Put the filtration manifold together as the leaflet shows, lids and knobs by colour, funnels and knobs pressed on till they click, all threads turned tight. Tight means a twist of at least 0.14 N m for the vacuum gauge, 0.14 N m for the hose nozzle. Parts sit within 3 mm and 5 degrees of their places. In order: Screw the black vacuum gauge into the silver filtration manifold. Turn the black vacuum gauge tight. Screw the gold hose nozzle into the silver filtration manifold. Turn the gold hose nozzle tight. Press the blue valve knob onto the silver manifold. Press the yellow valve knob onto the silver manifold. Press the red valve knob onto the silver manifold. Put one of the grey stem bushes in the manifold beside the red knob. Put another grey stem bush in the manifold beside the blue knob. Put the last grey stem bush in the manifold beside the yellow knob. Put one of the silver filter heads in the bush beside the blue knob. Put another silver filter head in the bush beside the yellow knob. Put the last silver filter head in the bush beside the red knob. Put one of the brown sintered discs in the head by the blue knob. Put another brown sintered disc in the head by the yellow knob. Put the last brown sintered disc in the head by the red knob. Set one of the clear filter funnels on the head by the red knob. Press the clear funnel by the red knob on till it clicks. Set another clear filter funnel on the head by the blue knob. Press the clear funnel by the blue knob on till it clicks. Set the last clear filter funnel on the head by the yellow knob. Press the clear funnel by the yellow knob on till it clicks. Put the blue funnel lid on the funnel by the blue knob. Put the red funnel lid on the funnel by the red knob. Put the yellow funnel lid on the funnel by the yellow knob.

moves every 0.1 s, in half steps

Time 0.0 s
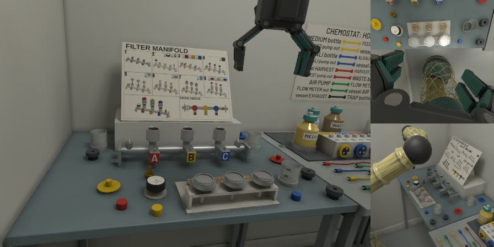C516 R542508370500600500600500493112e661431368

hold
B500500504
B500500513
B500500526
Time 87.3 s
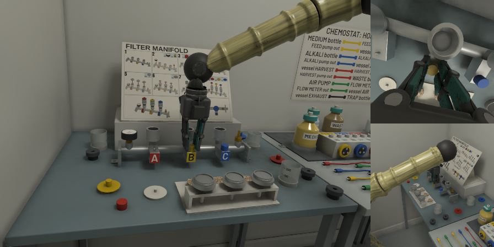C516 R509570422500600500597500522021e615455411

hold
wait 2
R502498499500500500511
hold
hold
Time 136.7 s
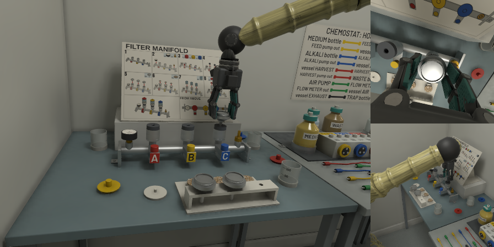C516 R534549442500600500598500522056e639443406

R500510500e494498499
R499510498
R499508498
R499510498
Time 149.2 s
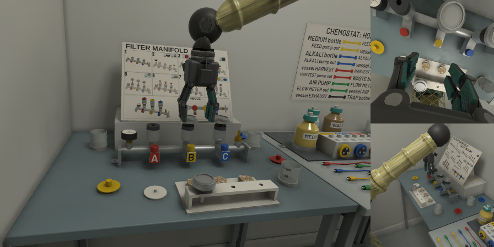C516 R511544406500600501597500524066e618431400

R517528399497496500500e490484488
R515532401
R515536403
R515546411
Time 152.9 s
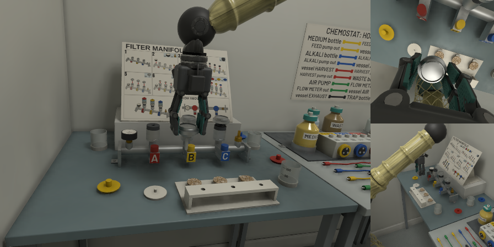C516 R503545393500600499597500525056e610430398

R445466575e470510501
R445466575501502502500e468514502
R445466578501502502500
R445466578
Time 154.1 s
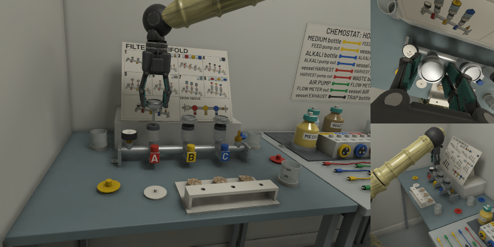C516 R477541429500600500597500522056e589445401

hold
hold
R500506497
R500510497
R502512499
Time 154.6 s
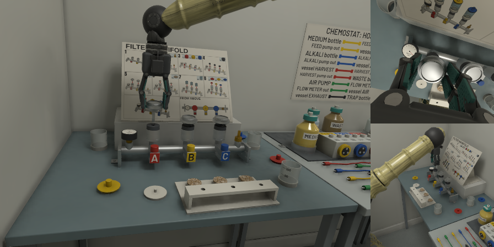C516 R477542429500600500597500522056e589446401

R500508500
R500504500
hold
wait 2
R500500497
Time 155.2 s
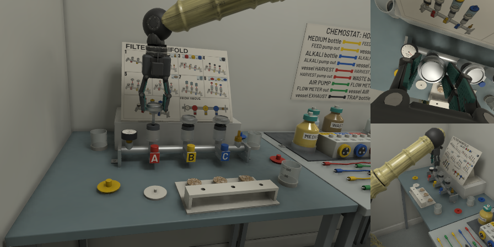C516 R478543429500600500597500522056e589446401

R500502497
R500506500
R500508500
R500510500
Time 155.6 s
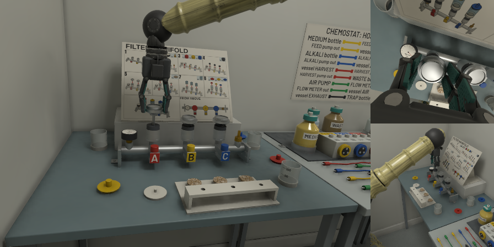C516 R478545429500600500597500522056e589447402

R502510499
R502510499
R500510500
R499510498
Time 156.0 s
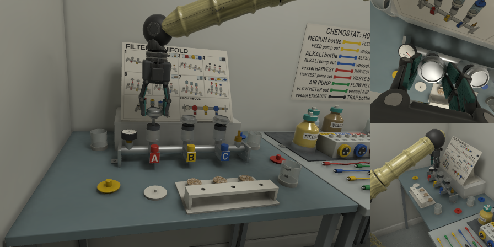C516 R478547429500600500597500522056e589448402

R499510498
R500510500
R500510500
R500510500
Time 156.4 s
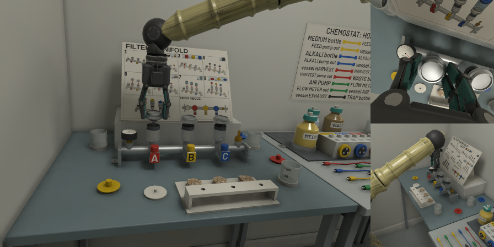C516 R478550429500600500597500522056e588449403

R500510500
R502510499e493498498
R500510497e492498496
R499508498e494504499
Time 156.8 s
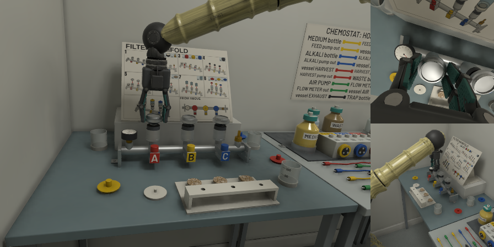C516 R478552429500600500597500522056e587450402

R500506500
R500502500
hold
hold
R499500498500500500510
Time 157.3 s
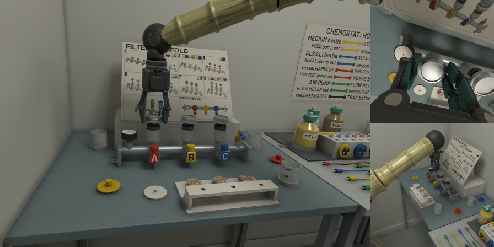C516 R478553429500600500597500522056e587450402

hold
hold
R500500500
hold
hold
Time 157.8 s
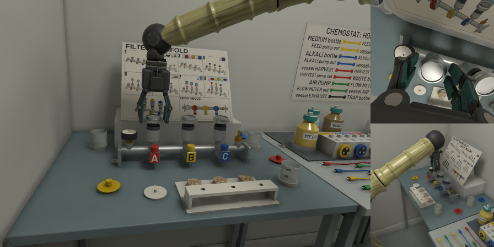C516 R478553429500600500597500522066e587450402

R500478500
R503456497
R518440488
R538440474499500498488
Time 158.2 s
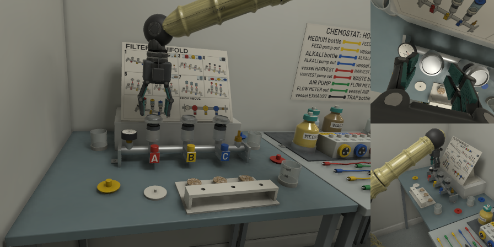C516 R479545428500600500597500522066e591446402

R564462461
R581488450500498500500e574454497
R590502446
R591508444499498498500
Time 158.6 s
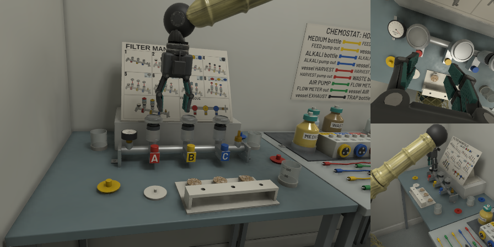C516 R495540418499600501597501523066e607436401

R588522447
R585538449499498498500
R578554453e548494502
R572564455499498498500
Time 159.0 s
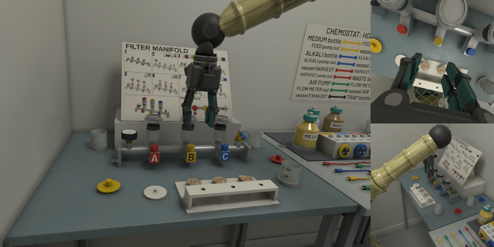C516 R514548407499600501597500524054e621433401

R564572459
R561578464499498498500
R555584469
R543582473
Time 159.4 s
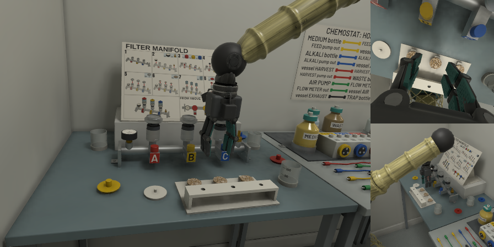C516 R527565399500600500597500526054e626437403

R525570483
R511552494e481518508
R503528497
hold
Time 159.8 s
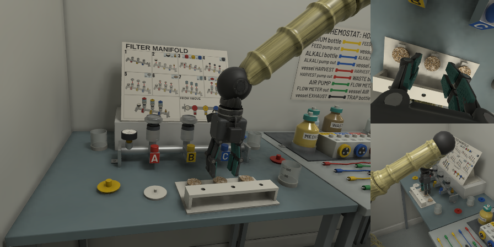C516 R531577397500600500597500526054e623441405

hold
hold
R498514501
R497528503
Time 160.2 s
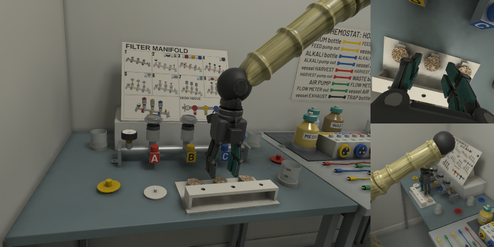C516 R531578397500600500597500526054e623442406

R498530501500498500500
R498522501
R500510500500500500500
hold
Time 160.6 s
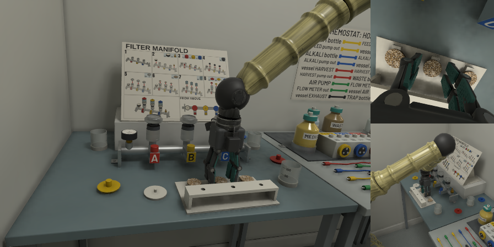C516 R531583397500600500596500526054e620445407

hold
R499500498500500500481
hold
hold
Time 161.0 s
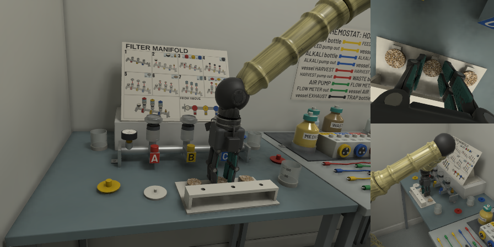C516 R531583397500600500597500526038e620445407

hold
hold
R500498500500500500496
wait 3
R499484498
R498466501
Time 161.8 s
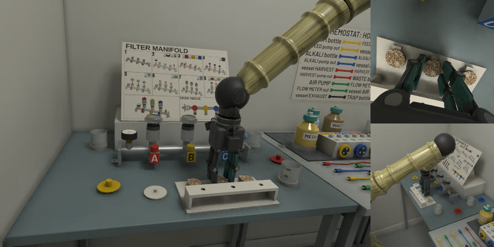C516 R531582397500600500597500526038e621444407

R501442507
R501422517500502500500
R502414534
R503414549500502500500e544472485
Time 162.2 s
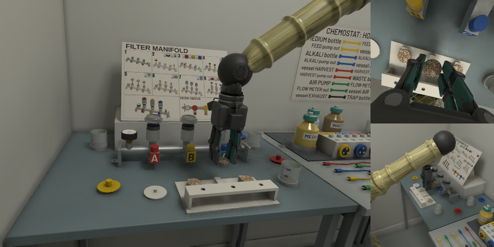C516 R531566401500600500597500525038e629438404

R505418560
R503420564502502499500
R502426570
R502430576500502500500
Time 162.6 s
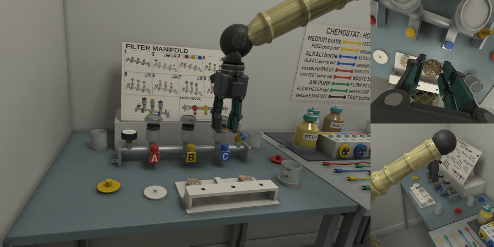C516 R532548415500600500597500524038e638434402

R505440583
R506452587500502500500
R503476590502502499500
R502500583e488516510
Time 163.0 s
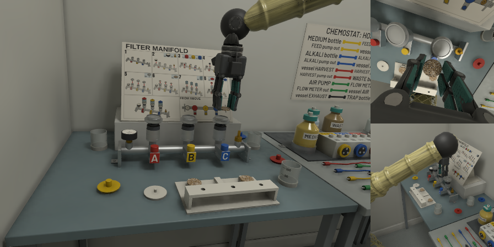C516 R533538434500600499597500523038e641437403

R501526553e488516510
R499538518e489516509
R500528500e494510505
hold
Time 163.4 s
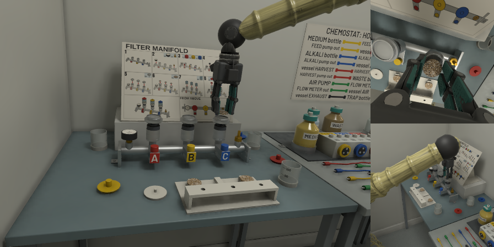C516 R533544442501600500597499523038e639440405

hold
hold
hold
R500502500
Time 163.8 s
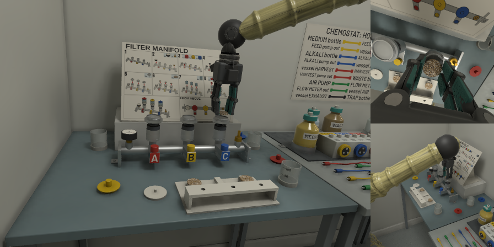C516 R533544441500600500597500523038e639440405

R500506503
R499508506
R501508504
R501510502
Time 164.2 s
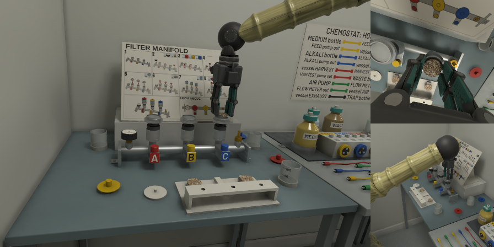C516 R534546442500600500597500523038e639441405

R499510498
R499510498
R499510498
hold
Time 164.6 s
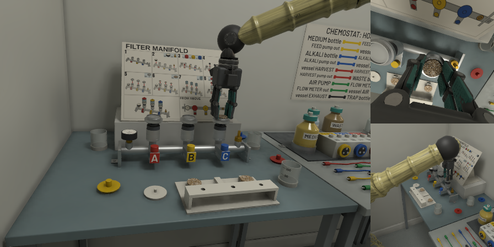C516 R534548442500600500597500523038e638442406

R500500500
hold
hold
hold
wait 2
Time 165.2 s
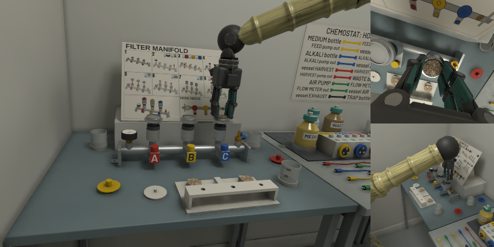C516 R534548442500600500597500523038e638442406

R499500498500500500510
hold
hold
hold
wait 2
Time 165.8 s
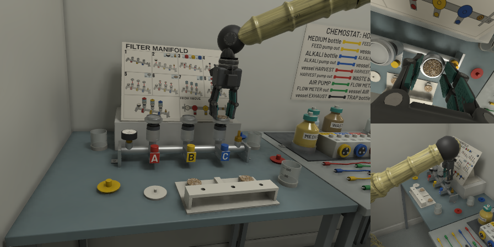C516 R533548442500600500597500523048e638442406

R502476496
R506456488500500500506
R519454454
R532468418500498500500
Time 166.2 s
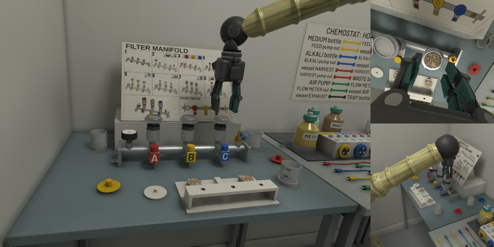C516 R535541438500600500597500523054e642438403

R539488402
R539508402500498500500e545478479
R535544416e527492491
R529574431497496500500e508510504
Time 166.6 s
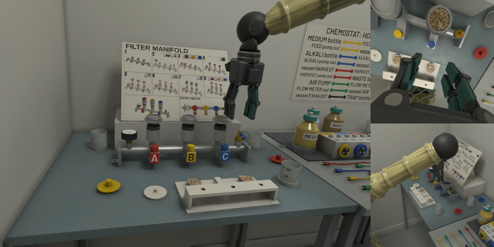C516 R544543418500600501597500524054e652434399

R525590439e497520513
R523592443
R521592450
R516592456500498500500
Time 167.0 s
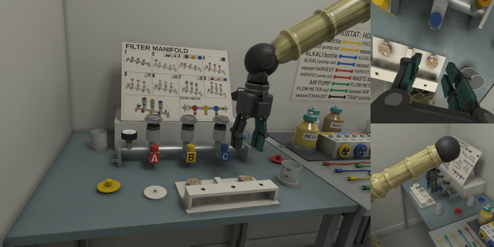C516 R549563406500600500597500525054e649439403

R510580474
R504558489
R500528497
R502508499
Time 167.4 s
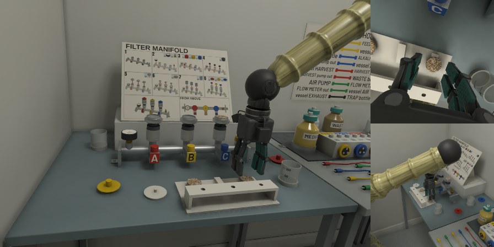C516 R550577402500600500597500526054e645444406

hold
hold
R503514500
R504528499
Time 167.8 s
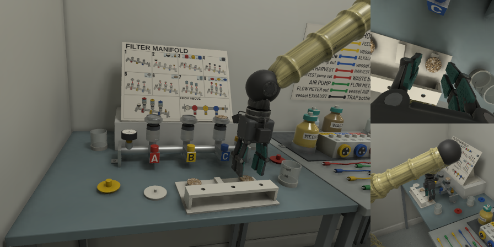C516 R551578402500600500596500526054e645444406

R503528500
R500520500
R499510498
hold
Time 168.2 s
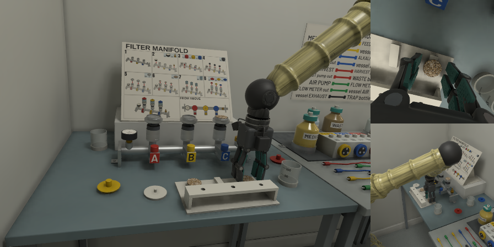C516 R551583402500600500596500526054e643447407

hold
R500500500500500500481
hold
hold
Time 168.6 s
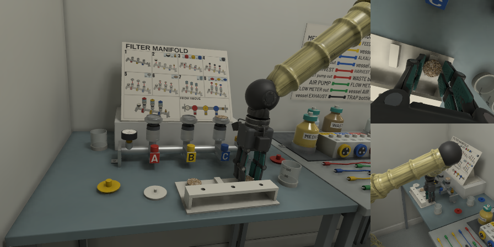C516 R551583402500600500596500526038e643447407

hold
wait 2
R499484498
R497466500
R493444503500502500500
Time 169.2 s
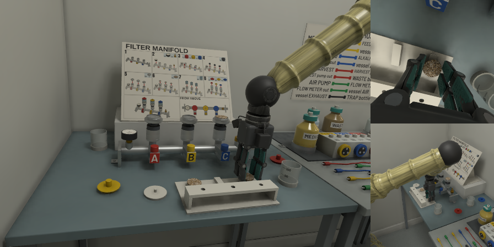C516 R551579402500600500596500526038e645445406

R483428511
R468422524
R451424534
R441428542500502500500
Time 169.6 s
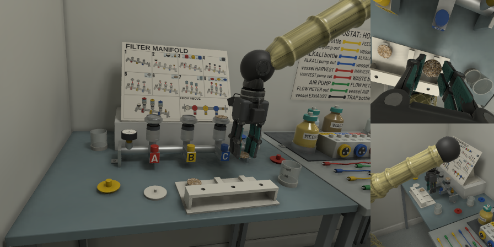C516 R544563407500600500597500525038e646439403

R438432545
R437436546500502500500
R435438547502502499500e454484494
R434442548502502499500e449484495
